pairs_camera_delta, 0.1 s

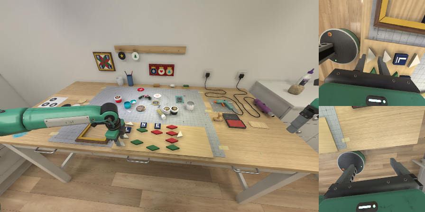R 536 84 380, 0 80 61, 100 2 -3, 110. L -219 194 595, 0 79 61, 14 -61 78, 37. Base. Camera 561, 0 -79 -61

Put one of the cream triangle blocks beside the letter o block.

R: position x=+0 y=+0 z=+0 | L: position x=+1 y=+4 z=+3 | base forward=+0 left=+0 turn_left=+0.0
